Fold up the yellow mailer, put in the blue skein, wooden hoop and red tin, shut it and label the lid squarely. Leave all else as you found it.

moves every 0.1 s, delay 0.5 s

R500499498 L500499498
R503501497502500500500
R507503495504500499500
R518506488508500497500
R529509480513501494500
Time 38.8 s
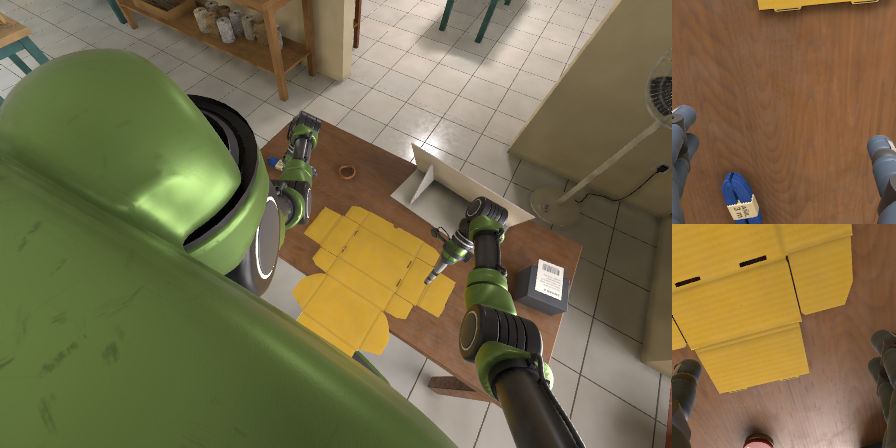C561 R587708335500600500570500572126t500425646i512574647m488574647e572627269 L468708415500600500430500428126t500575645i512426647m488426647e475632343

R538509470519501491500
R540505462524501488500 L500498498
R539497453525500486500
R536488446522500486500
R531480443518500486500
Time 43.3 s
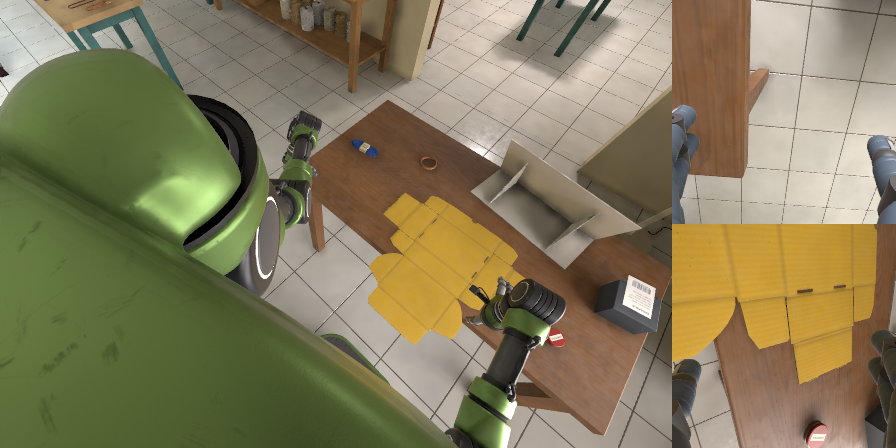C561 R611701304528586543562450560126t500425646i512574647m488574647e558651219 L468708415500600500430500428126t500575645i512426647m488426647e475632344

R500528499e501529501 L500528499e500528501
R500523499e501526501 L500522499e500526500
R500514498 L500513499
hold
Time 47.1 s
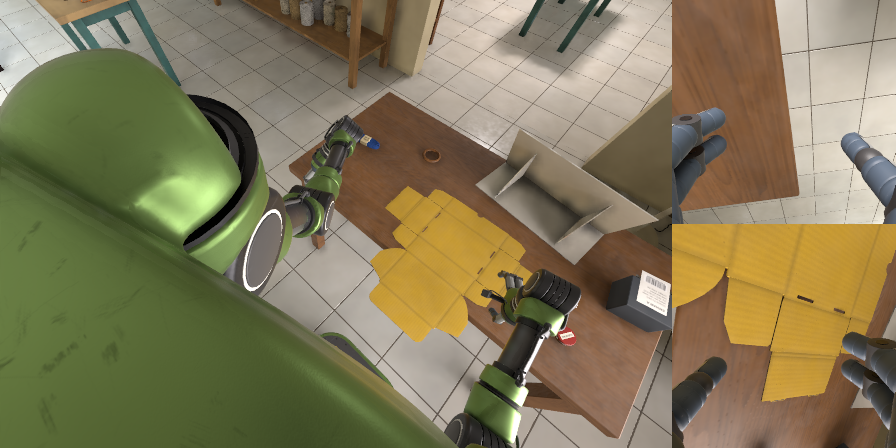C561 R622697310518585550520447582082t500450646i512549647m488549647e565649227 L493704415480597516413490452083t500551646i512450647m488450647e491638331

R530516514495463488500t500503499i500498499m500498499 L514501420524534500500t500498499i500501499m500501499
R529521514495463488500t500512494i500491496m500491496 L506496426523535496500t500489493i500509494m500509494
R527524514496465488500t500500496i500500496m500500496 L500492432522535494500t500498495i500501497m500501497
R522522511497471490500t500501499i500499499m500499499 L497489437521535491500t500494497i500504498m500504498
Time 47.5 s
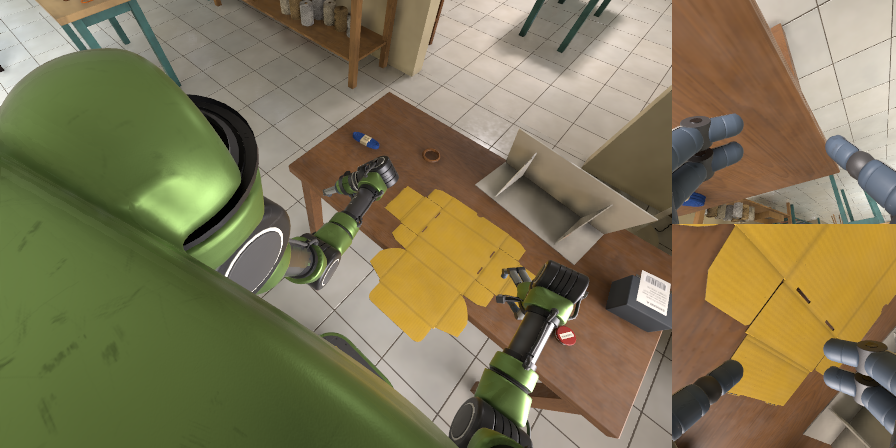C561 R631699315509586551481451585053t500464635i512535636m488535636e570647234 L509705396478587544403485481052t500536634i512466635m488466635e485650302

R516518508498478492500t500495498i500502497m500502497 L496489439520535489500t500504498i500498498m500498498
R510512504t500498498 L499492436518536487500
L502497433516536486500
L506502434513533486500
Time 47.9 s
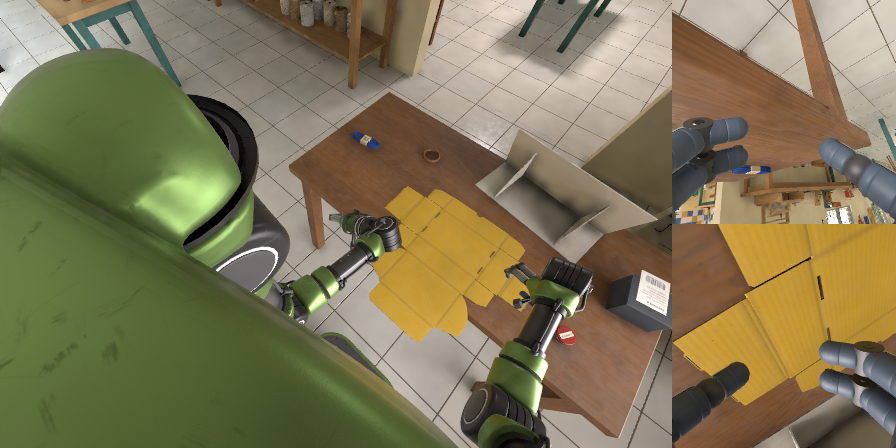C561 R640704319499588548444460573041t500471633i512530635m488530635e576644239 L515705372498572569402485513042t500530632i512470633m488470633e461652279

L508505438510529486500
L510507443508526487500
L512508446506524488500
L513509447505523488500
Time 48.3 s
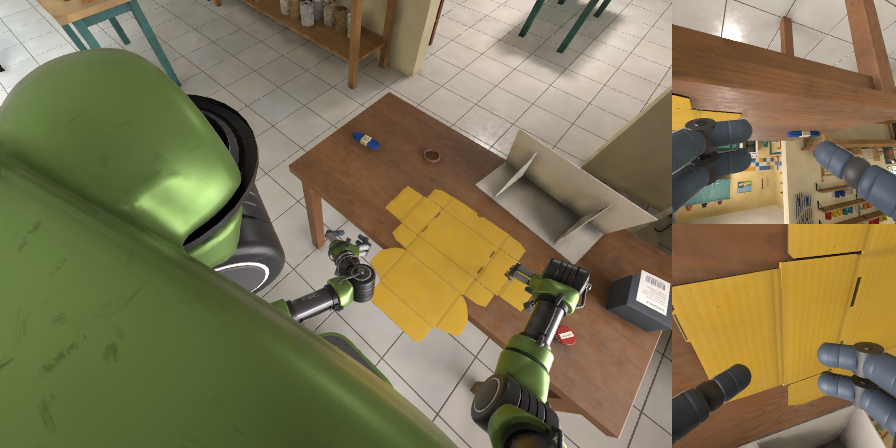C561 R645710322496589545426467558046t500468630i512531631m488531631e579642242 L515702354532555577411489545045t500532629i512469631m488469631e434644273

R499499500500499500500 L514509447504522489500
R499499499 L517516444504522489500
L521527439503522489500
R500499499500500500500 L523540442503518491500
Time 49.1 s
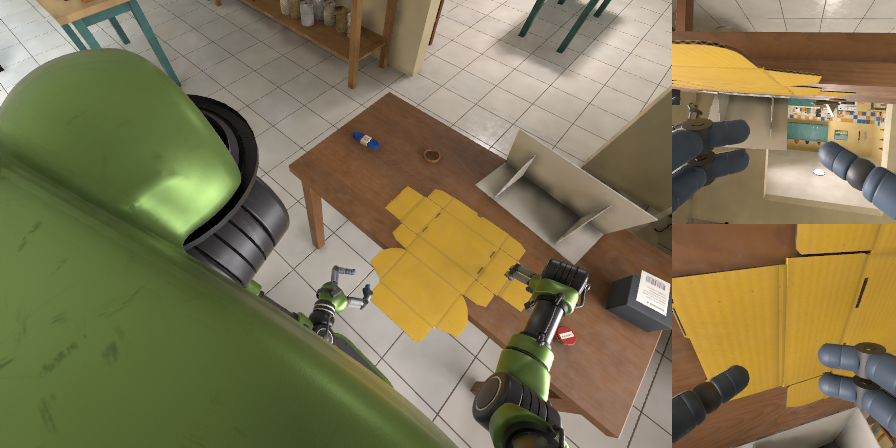C561 R645710322495589545425467557047t500467630i512531631m488531631e579642242 L524706318580529553445498583046t500533629i512469631m488469631e437640316

L503513493
hold
hold
L500500499
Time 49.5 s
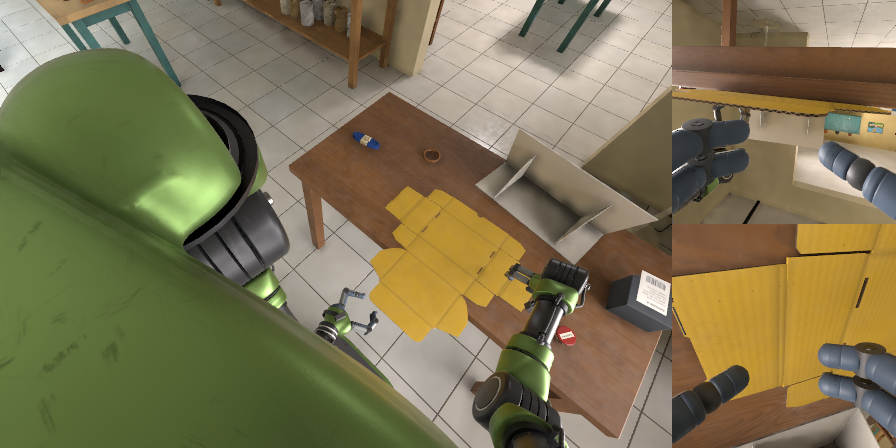C561 R645710322495589545425467557047t500467630i512531631m488531631e579642242 L530720304588522543456500590046t500533629i512469631m488469631e453647310

hold
hold
hold
hold
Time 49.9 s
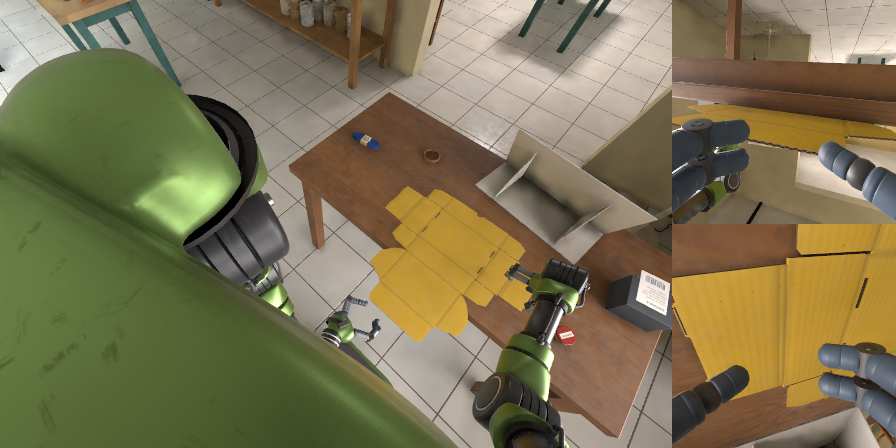C561 R645710322495589545425467557047t500467630i512531631m488531631e579642242 L532724302588522543456500590046t500533629i512469631m488469631e455648308

R499499498 L499499499
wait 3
L500500499
R499502500 L502502498
R499506500 L505505498
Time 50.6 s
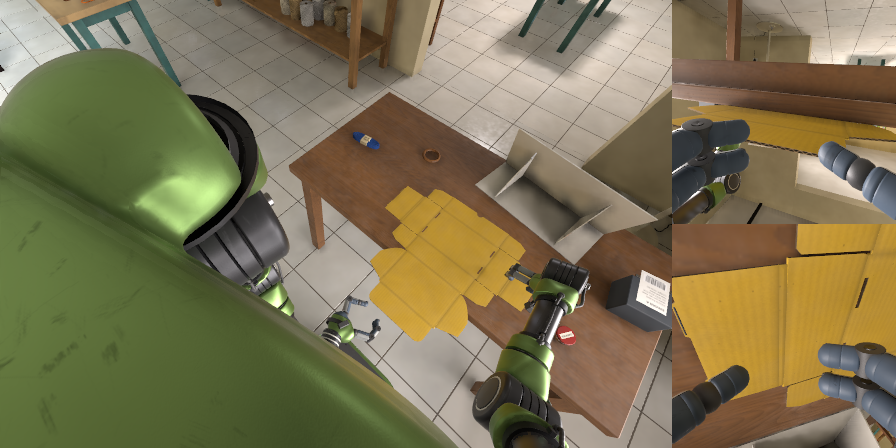C561 R645710322495589545425467557047t500467630i512531631m488531631e579642242 L532724302588522543456500590046t500533629i512469631m488469631e455648307

R499512499 L510509496
R499517499 L514512496
R499518498 L514512496
R500515499 L512510496
R500510499 L507507498
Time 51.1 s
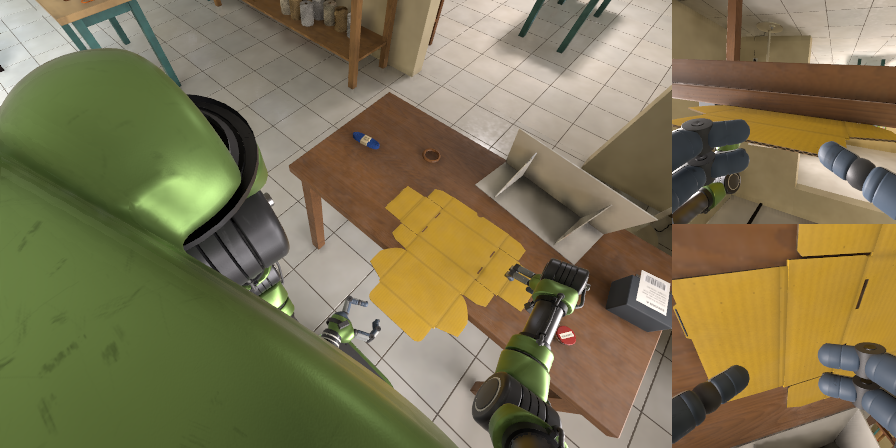C561 R645711322495589545425467557047t500467630i512531631m488531631e579642242 L532725301588522543456500590046t500533629i512469631m488469631e456649307

R500507499
R500506499
R499507499
R499507500
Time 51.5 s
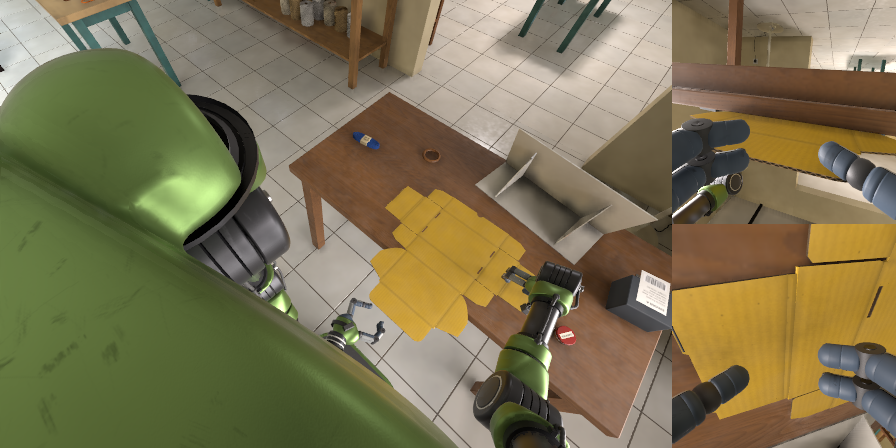C561 R645716322495589545425467557047t500467630i512531631m488531631e580641243 L536728300588522543456500590046t500533629i512469631m488469631e458650301

R498507500
R498507500
hold
Rt500497503
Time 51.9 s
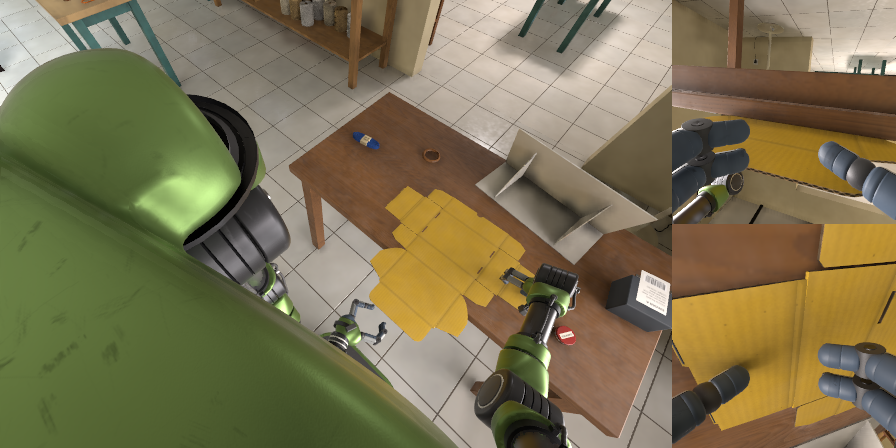C561 R645718322496589545425468557046t500468629i512531631m488531631e580641243 L538729300588522543456500590046t500533629i512469631m488469631e459650300

Rt500496503
Rt500495504
Rt500494504
R497505500501500502500
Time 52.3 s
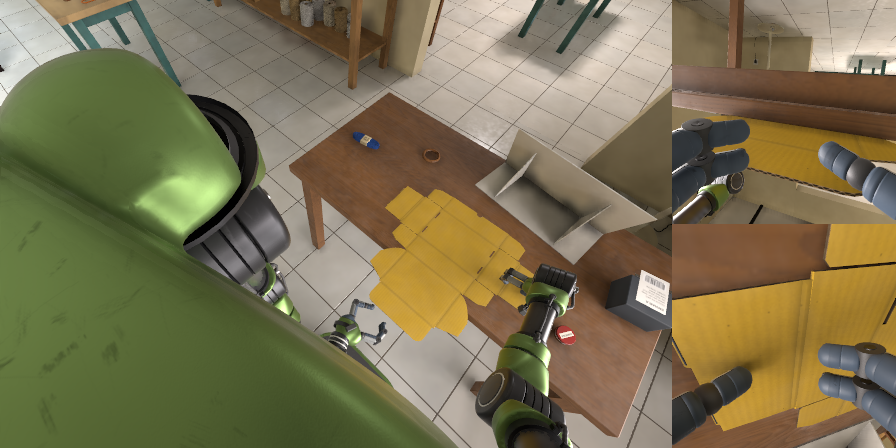C561 R646719322497589544425468558044t500470627i512531631m488531631e581641244 L538729301588522543456500590046t500533629i512469631m488469631e459650300

R498505500502502505500t500493504 L504501504
R499505500504503509500 L509501509
R501504500506505514500t500493504 L518500518
R501504500508507517500 L523494523
R502503500509508520500t500492505 L520476520499498501500
R502503500510508521500 L513455513499497502500
R502504500510508521500t500491505 L510437507498495503500
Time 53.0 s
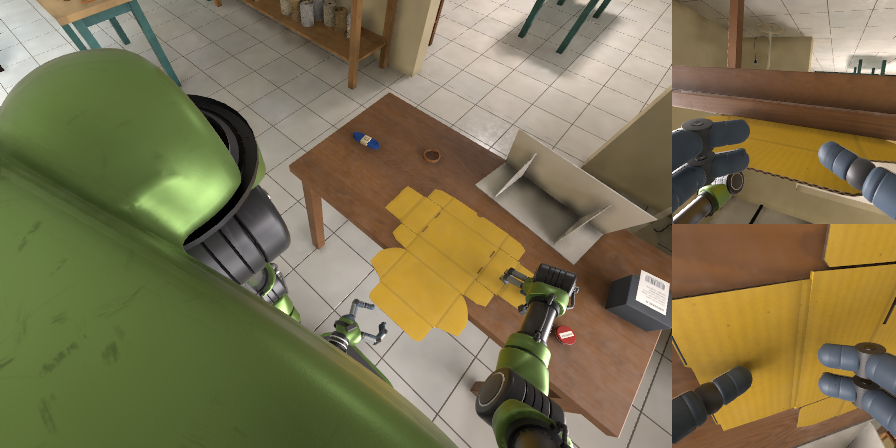C561 R646718322496589545426467558044t500469628i512531631m488531631e582640244 L538730301588522543456500590046t500533629i512469631m488469631e459651300

R501504501510508520500t500490505 L512428504498493503500
R500504501509508519500t500489505 L517424504498492503500
R499504501508507516500t500488505 L523425506498492503500
R498506501506505512500t500488504 L530428511497492505500
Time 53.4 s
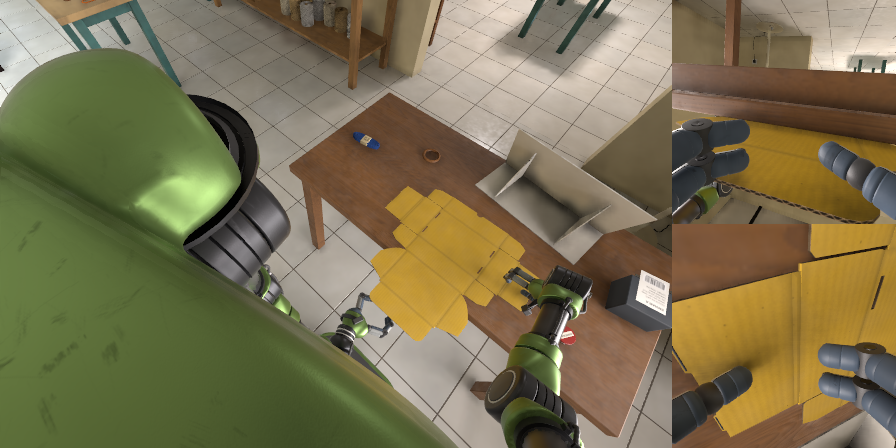C561 R647717322486585552436452561044t500470629i512531631m488531631e587638245 L544727307587523544455500589046t500533629i512469631m488469631e453650298

R497507501t500488504 L537433517495491508500m500499500
Rt500487504 L545442525493491510500
L552451532491491512500
Rt500487504 L558462539490491513500
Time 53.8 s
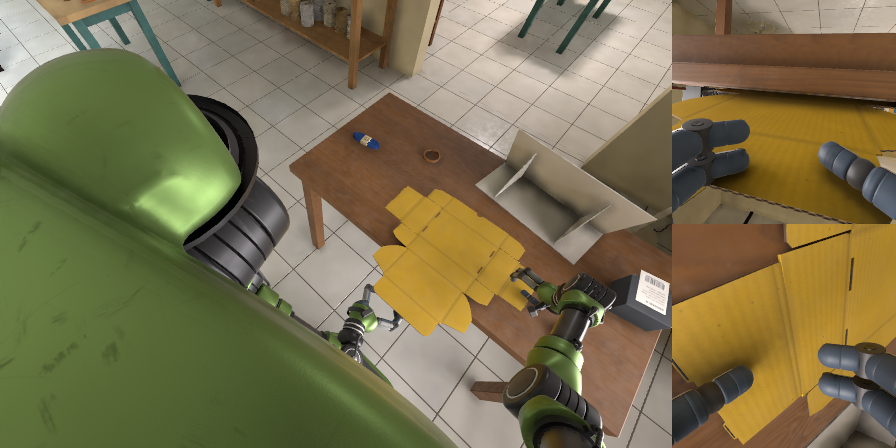C561 R649716322475576560452436561044t500470629i512531631m488531631e594634246 L548706309583527549449500586046t500533629i512469631m488469630e445647301

Rt500487504 L561471543489491514500
Rt500486504 L561482548488491514500m500499501
L560491551487490514500
L558502554486490515500
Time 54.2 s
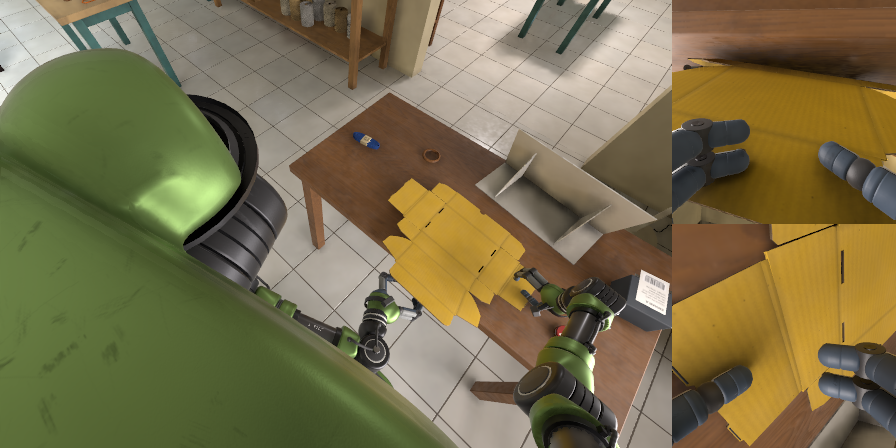C561 R649715323472572563459432560045t500469629i512531631m488531631e596633247 L559686314576537554442500581046t500533629i512469631m488469630e449649294

L556512555485489516500
Rt500485504 L553524553484489516500
L549534550483489516500
L546540548483492515500
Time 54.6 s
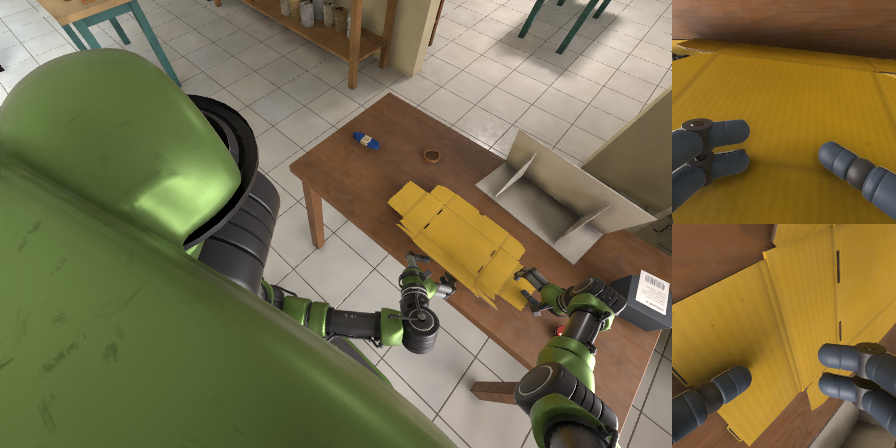C561 R649715323472572563459432560045t500469629i512531631m488531631e595633247 L577678327564554555434500576046t500533629i512469631m488469630e470652287

Rt500484504 L544543546484495513500
L541542543486498512500
L537539539488499510500
L528531531491500508500m500499501
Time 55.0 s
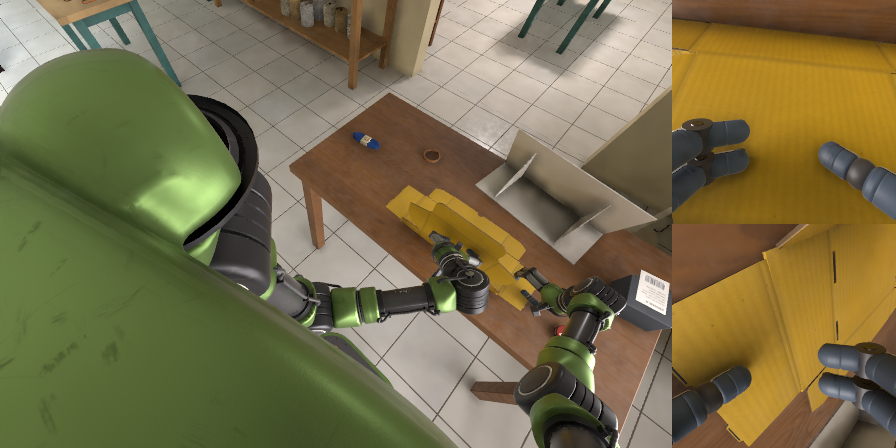C561 R649715323472572563459432560045t500469629i512531631m488531631e595633247 L593683343547571552426500568046t500533629i512469631m488469630e498649291

Rt500483504 L519523521493500505500
L509515512
hold
L501504503
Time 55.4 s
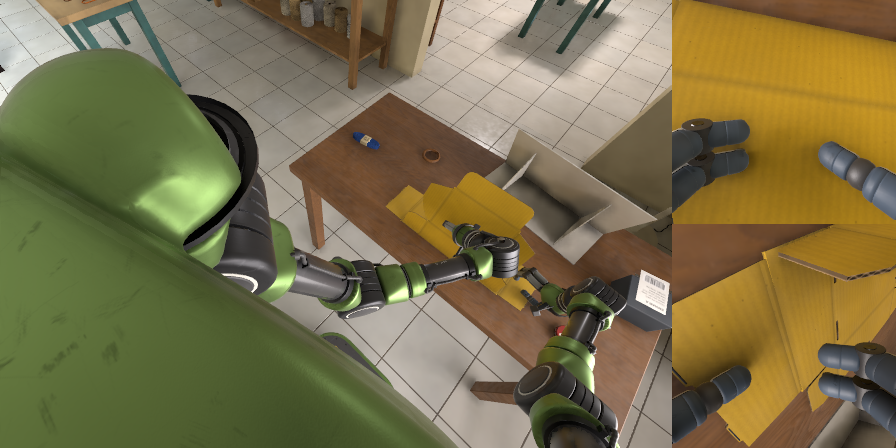C561 R649715323472573563459432561045t500469629i512531631m488531631e595633246 L607696356534584542423500563046t500533629i512469631m488469630e522637301

Rt500483504
R495509500502499502500
Rt500482504
hold
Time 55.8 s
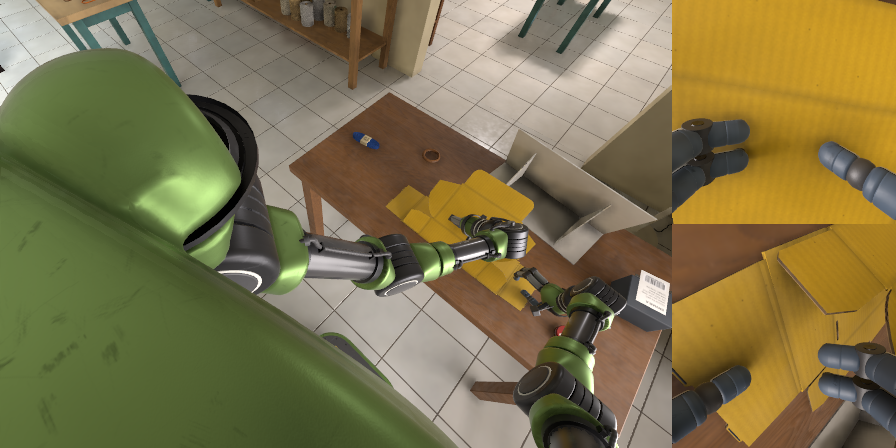C561 R649715323472573563459432561045t500468629i512531631m488531631e595633246 L613703363529589535423500563047t500533629i512469631m488468631e532628306

hold
L495497501500500499500
L488493502500502498500m500500501
L474487503500503494500
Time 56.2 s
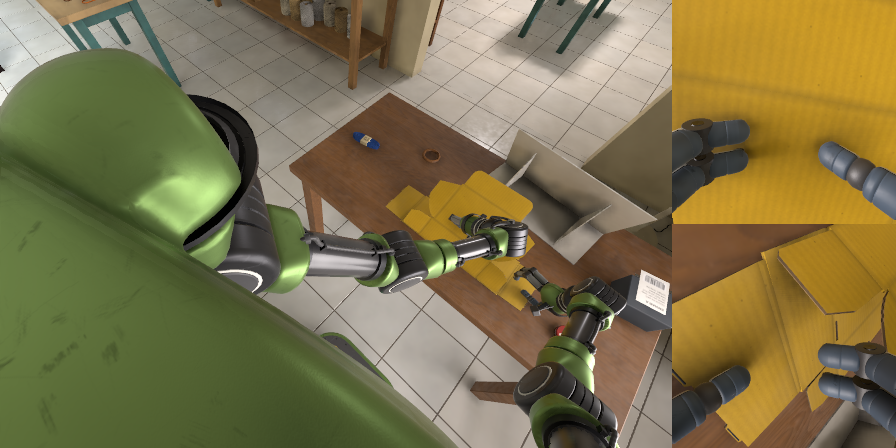C561 R649715323472572563459432560046t500468629i512531631m488531631e595633246 L613703363529589535423501564047t500533629i512469631m488468631e532628307

L462483505500505490500
L446481505500507486500m500501500
Rt500482504 L432480505501509482500
L421485504501511480500
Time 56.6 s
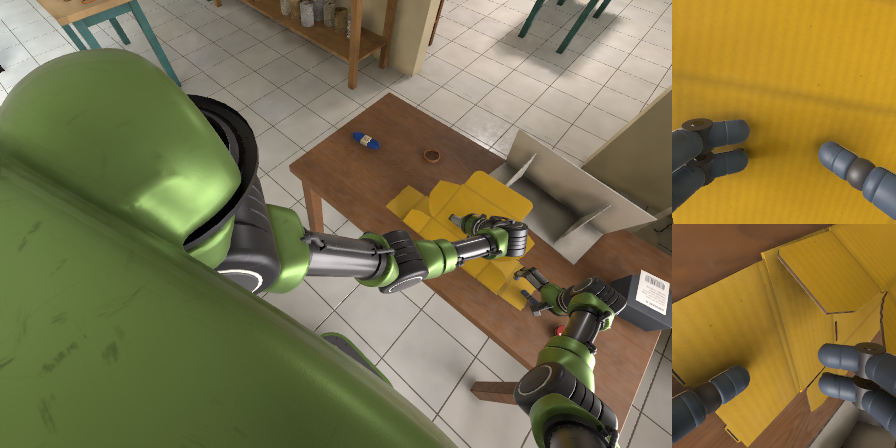C561 R649715323472572563459432560046t500468629i512531631m488531631e595633246 L613703363530589535423501564047t500533629i512469631m488468631e530630306

R496509500 L415490503501512478500
R497505499t500482504 L414498501501512478500m500501499
R497500498 L415506500502512479500
R496490491502498500500 L416506503498511485500
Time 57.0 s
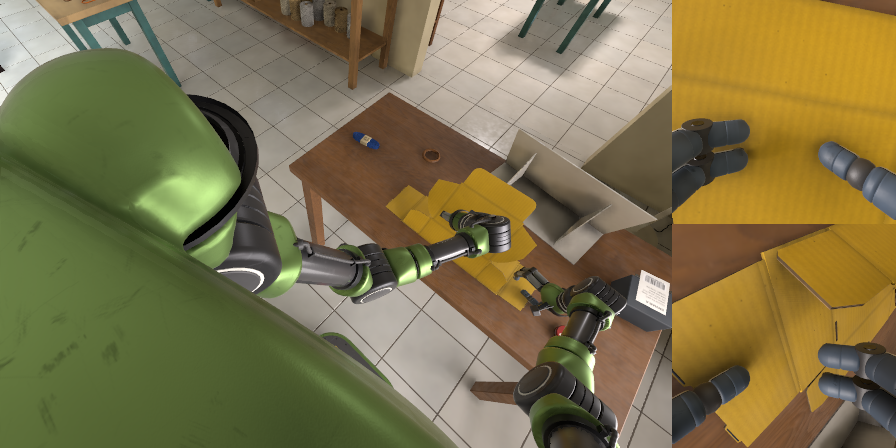C561 R649715323472572563459432560046t500468629i512531631m488531631e595633246 L602698364541585533427509568047t500533629i512469631m488468631e508644302

R494479482501497498500 L417500508494510492500
R489470468499494494500t500487502 L418490516488509500500
R482462455498491490500t500494501 L419482522484509506500m500499500
R477457447497489487500t500508497 L424479524483509509500
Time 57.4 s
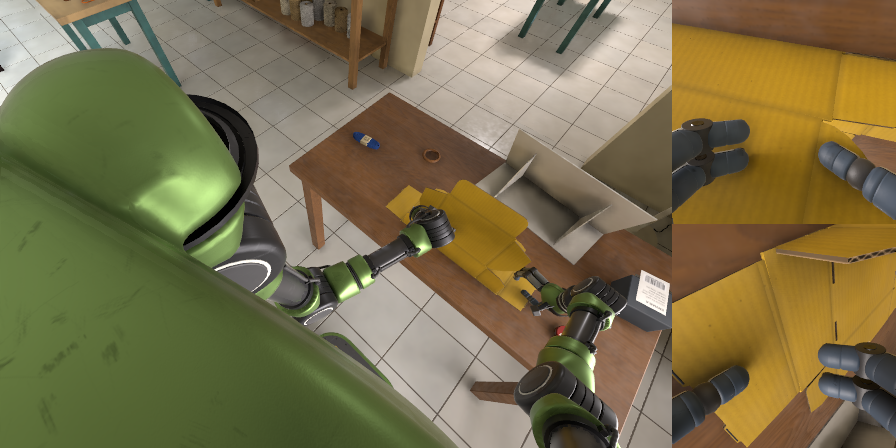C561 R649715323472572563459432560047t500467630i512531631m488531631e595633246 L578695365562574526439524576046t500533629i512469631m488469631e477652290

R473456443496488485500t500512496 L430479524483509510500
R473459445495488485500t500511496 L443483520486508509500
R475463450495489486500t500507498 L458487516489506507500
R480471459496491489500 L474491509
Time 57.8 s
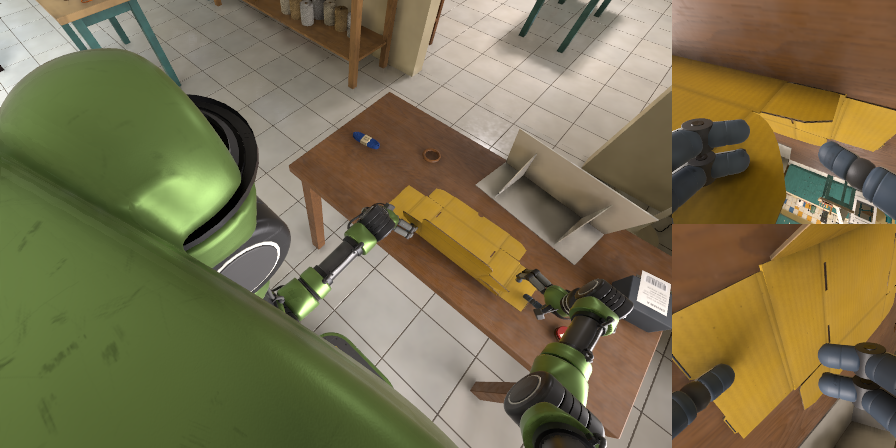C561 R646709317472574562455433559059t500455634i512531631m488531631e586641237 L552696368570570514450534580046t500533629i512469631m488469630e466652279

R485478469498493492500 L487495504496502503500
R491486480 L494498501
hold
hold
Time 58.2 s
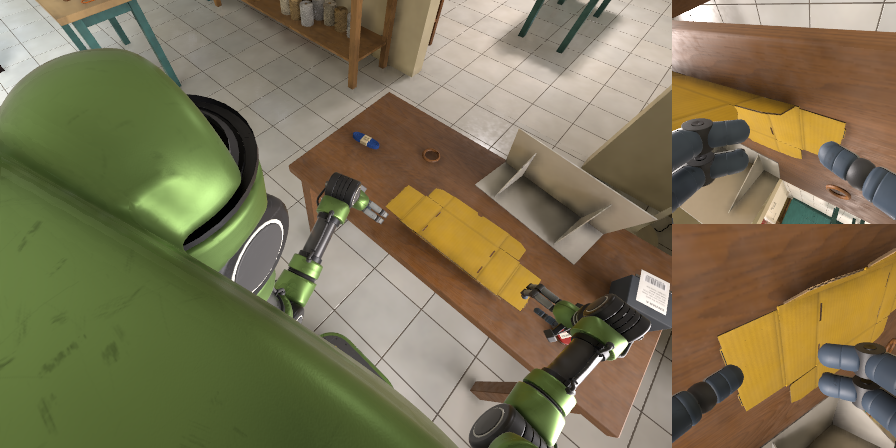C561 R640697301477580555438444555049t500465630i512531631m488531631e572649225 L532690375564577496453543577047t500533629i512469631m488468630e472652285

hold
hold
hold
B501500500
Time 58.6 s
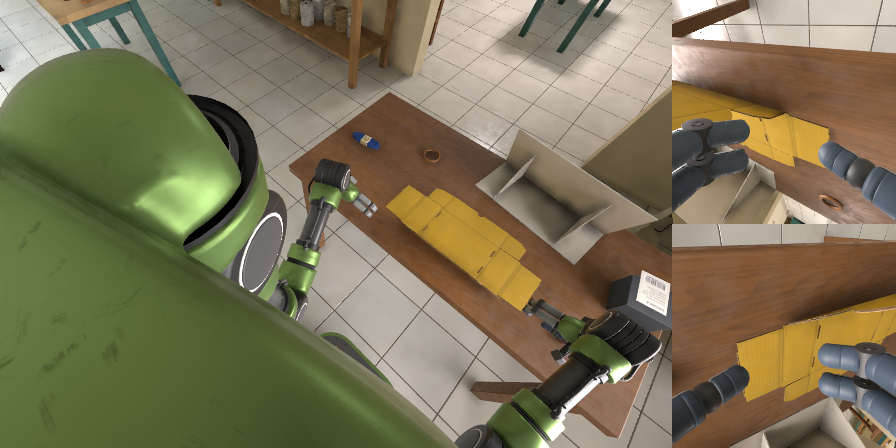C561 R635690291480583552430451552047t500467630i512531631m488531631e566651220 L527688376561578491454545576047t500533629i512469631m488468630e472652288

R499500499 B506501500
B516502500
R500501501499500500500 B527503500
B536503500
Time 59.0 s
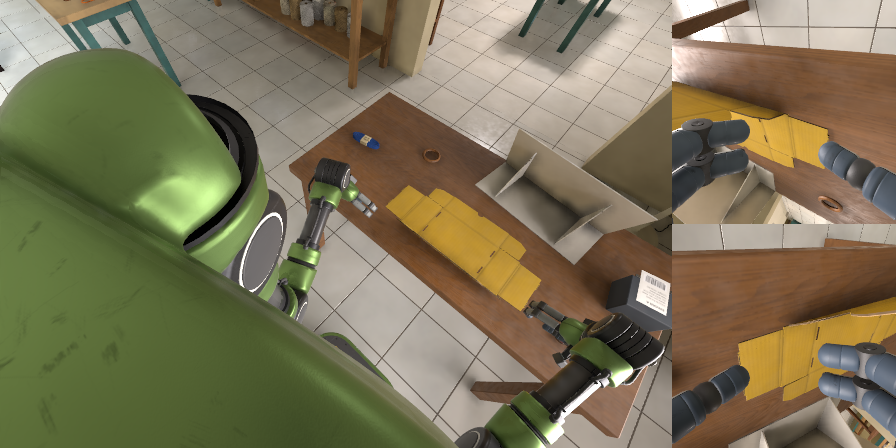C561 R635690291480583552430451552047t500467630i512531631m488531631e566651220 L527689376561579491454545576047t500533629i512469631m488468630e472652288

R502502503 B544504500
B551505500
B556506500
B558506500
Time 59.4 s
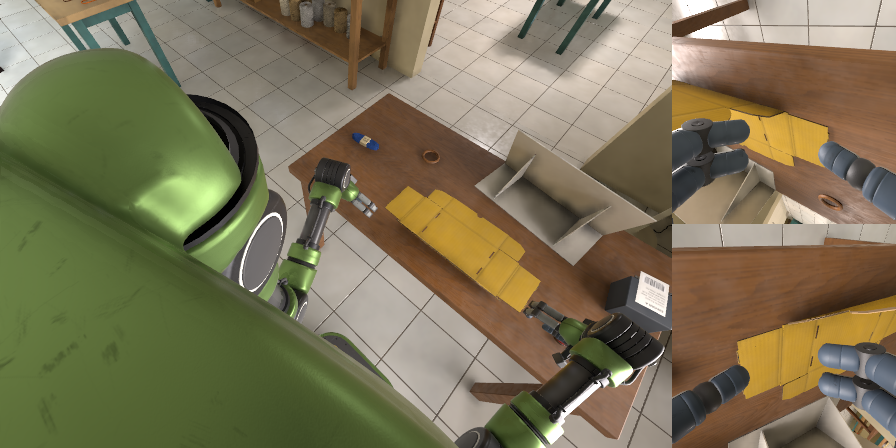C561 R636689292480583552429451551047t500467630i512531631m488531631e568651223 L528688377561579491454545576047t500533629i512469631m488468630e475652291

B559507500
B559507500
B557506500
B553505500
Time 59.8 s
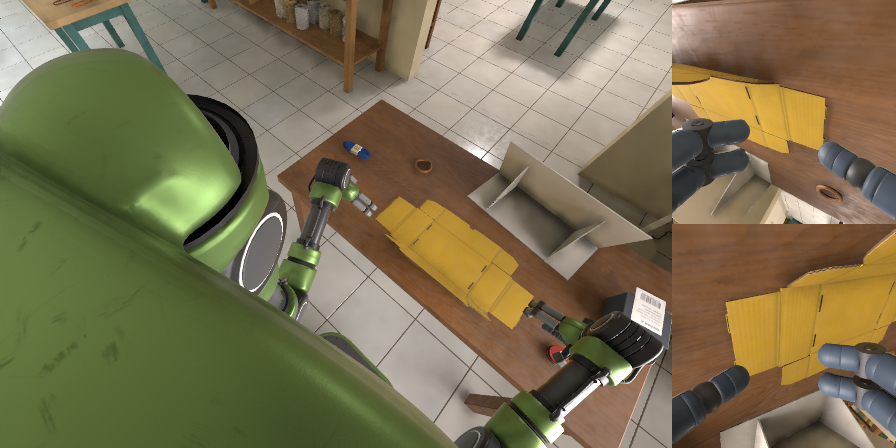C561 R635690291480584551430452552047t500467630i512531631m488531631e568650223 L527689377561579491454545576047t500533629i512469631m488468630e474652291

B547505500
B539504500
B531503500
B521502500
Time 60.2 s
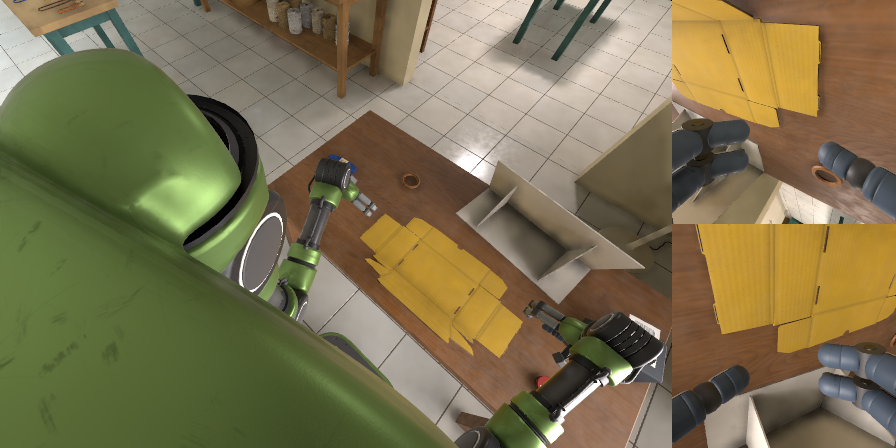C561 R635690291480584551430452552047t500467630i512531631m488531631e568651222 L527689376561579491454545576047t500533629i512469631m488468630e474652290

B511501500
hold
hold
hold
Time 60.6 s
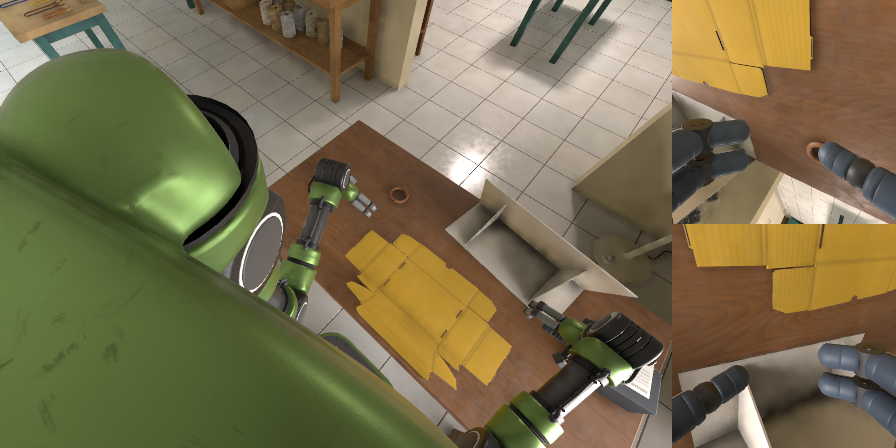C561 R634690290480584551430452552047t500467630i512531631m488531631e565651220 L526689376561579491453545576047t500533629i512469631m488468630e472652287

hold
hold
R497501504500497500500 L503500494498500501500
R491501508500493501500 L505499485496500502500
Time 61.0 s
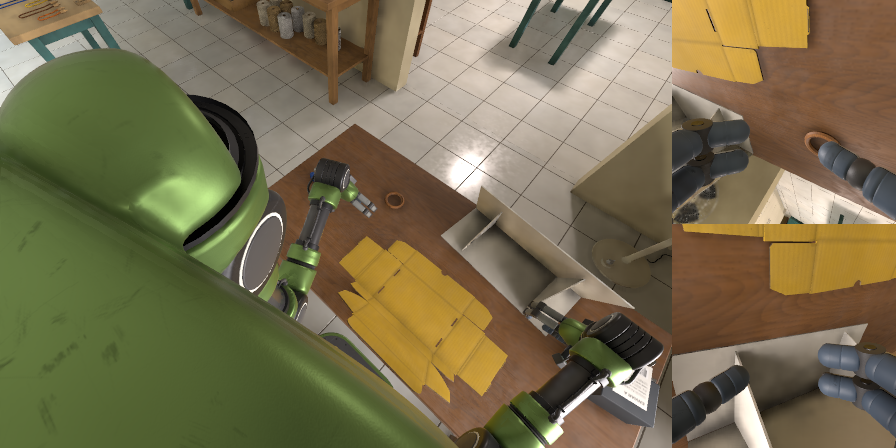C561 R634690290480584551430452552047t500467630i512531631m488531631e565651219 L526689376561579491454545576047t500533629i512469631m488468630e472652287

R480503517499486502500 L511499468492501504500
R471505527498479503500 L518499453489501506500
R462508537498472504500 L525500438484501508500
R456510545497467505500 L529500428481501509500
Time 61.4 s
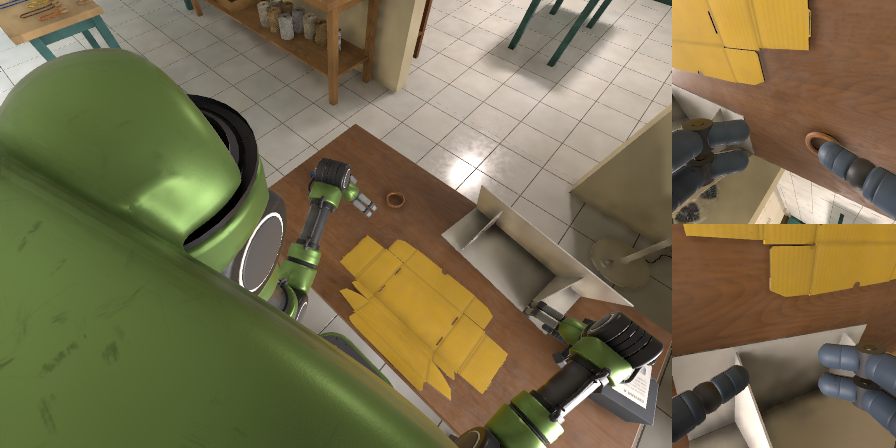C561 R635690291480584551430452552047t500467630i512531631m488531631e566651220 L527689376561579491453545576047t500533629i512469631m488468630e472652288

R451511549497464505500 L532500421479501510500
R449510551497462505500 L533501418479502510500
R448511551497462505500 L532507419481503510500
R447511552498462506500 L531515424484504508500
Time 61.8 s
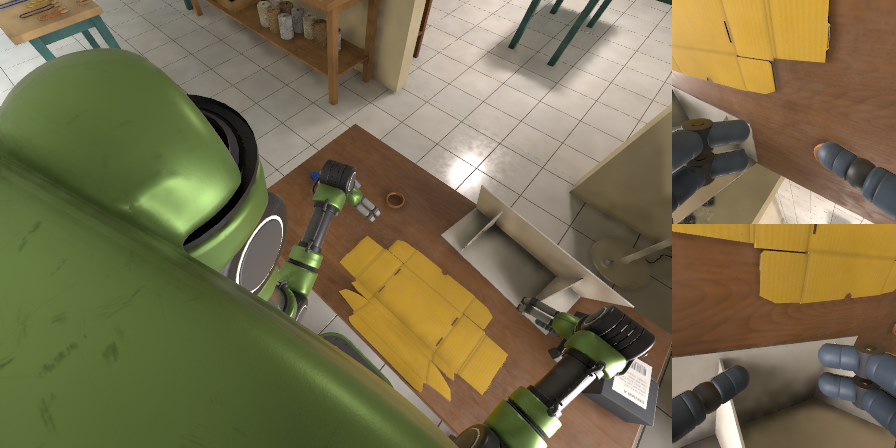C561 R629691297471584546424451542047t500467630i512531631m488531631e567650224 L531689367557580484452549573047t500533629i512469631m488468630e472652286

R447511552497462506500 L529528432488505506500
R447511552498462506500 L527538441492505504500
R447511552498462505500 L525545450496506503500
R449514548498464505500 L522546458499506501500
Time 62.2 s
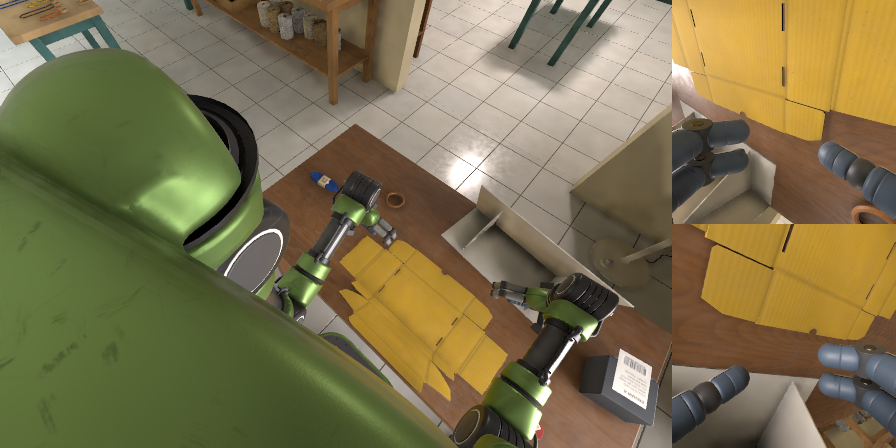C561 R614695311452583529416447513047t500467630i512531631m488531631e570647233 L540689343549581467447558562047t500533629i512469631m488468630e470652284

R459522536498472504500 L517539467500505501500
R472530521499482502500 L512529476500504500500
R484530508 L507517485
R492525501
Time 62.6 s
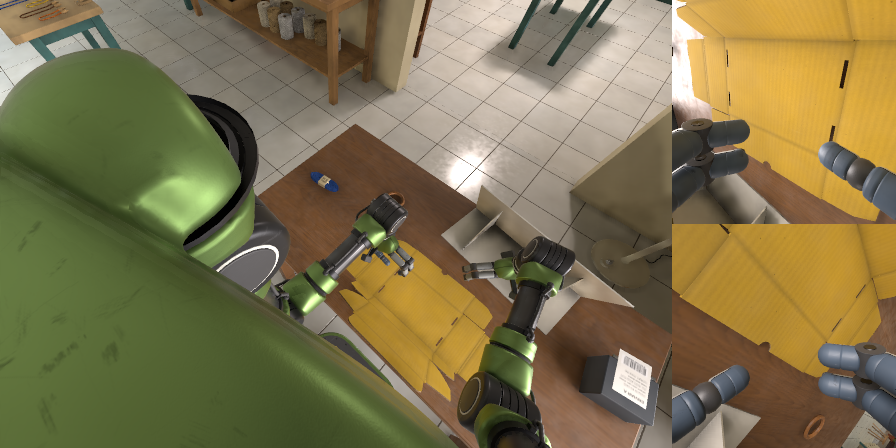C561 R598698326440580504421442481047t500467630i512531631m488531631e573641249 L549697323541579455446561557047t500533629i512469631m488468630e469652284

R497516499
hold
R499503499500500500500 L500500499
hold
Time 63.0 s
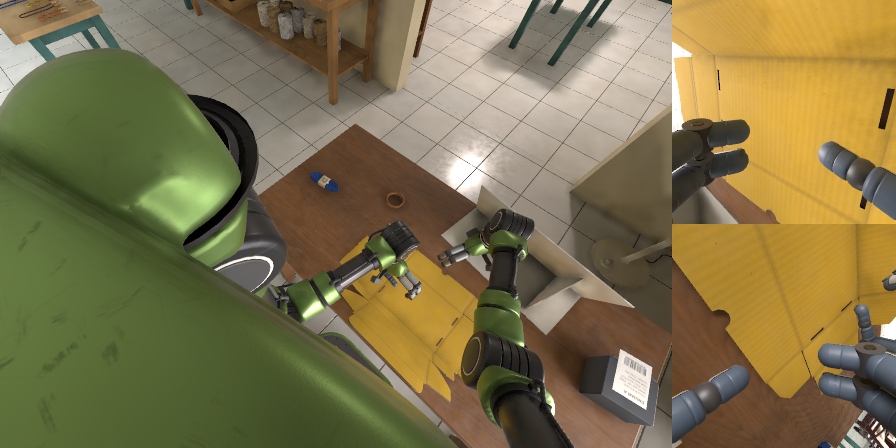C561 R586705337439577484432438461047t500467630i512531631m488531631e574633261 L554709312538579453448561560047t500533629i512469631m488468630e468652284

hold
R500499499
R500500499 L500500499
R500504499 L500503499
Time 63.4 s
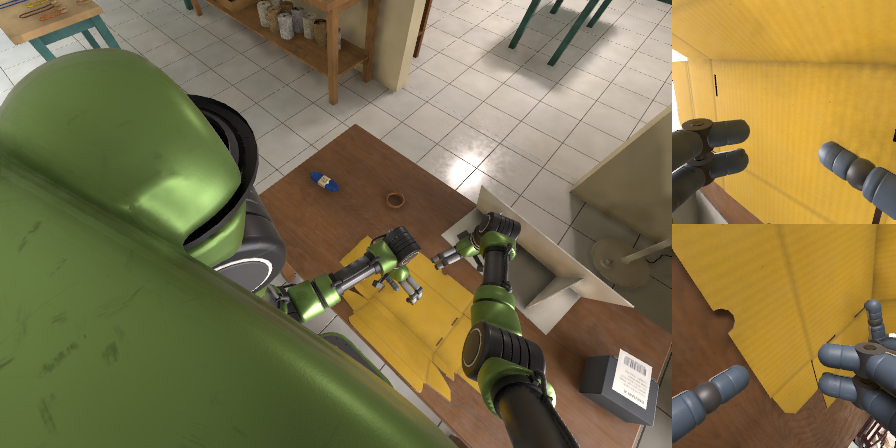C561 R585711337439578483433438459047t500467630i512531631m488531631e574632263 L555710312538579452448561560047t500533629i512469631m488468630e468652284

R500509500 L500508500
R500513500 L500511500
R500514500 L500512500
R500510500 L500510500
L499509499
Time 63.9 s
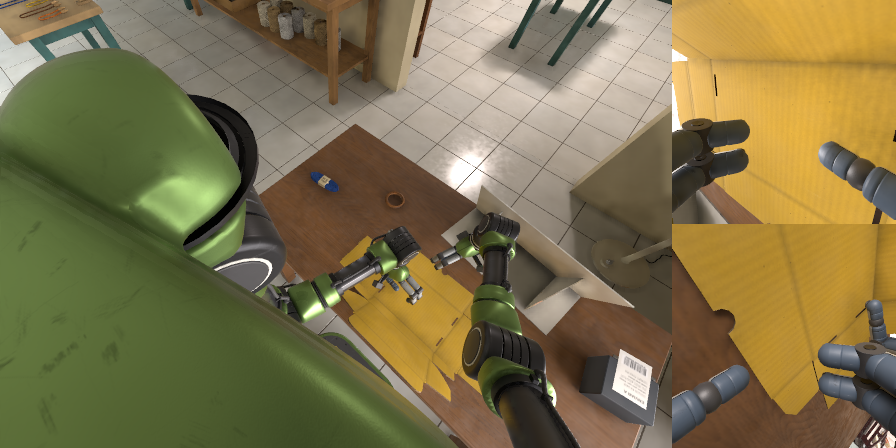C561 R585711337439577483433438459047t500467630i512531631m488531631e574632263 L555710312538579452448561560047t500533629i512469631m488468630e468652284

L499507499
R499500499 L499507499
L499507499
L500506499
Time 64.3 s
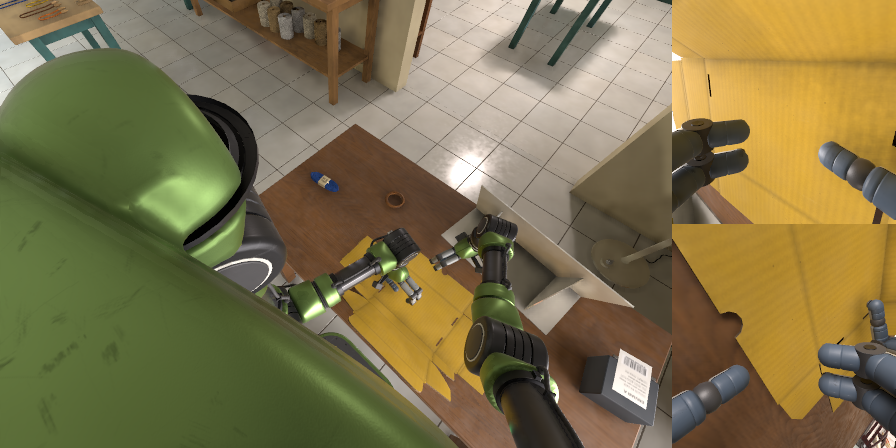C561 R585715337439577483433438459047t500467630i512531631m488531631e575630265 L555714312538579452448561560047t500533629i512469631m488468630e469652284

L500505499
Lt500503502
hold
Lt500505503
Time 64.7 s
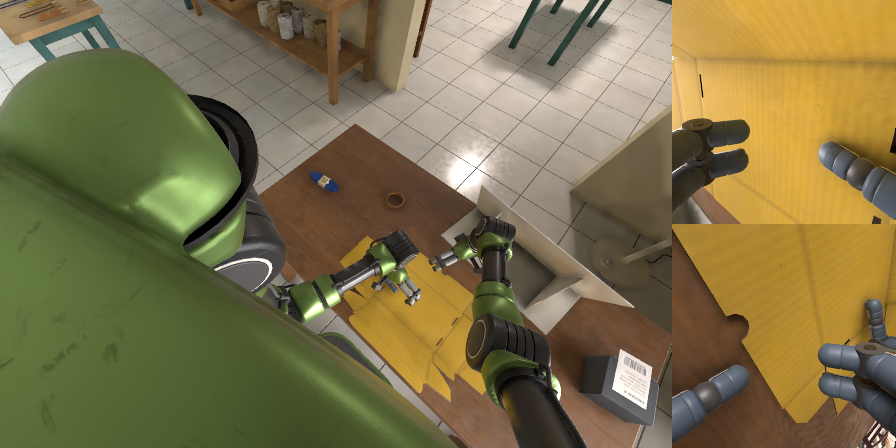C561 R585716338439577483433438459047t500467630i512531631m488531631e575629266 L555716312538579452448561560046t500532629i512469631m488468630e469652284

Lt500506503
Lt500507504
R500500499 L501503498t500508504
R500503499 L501506498
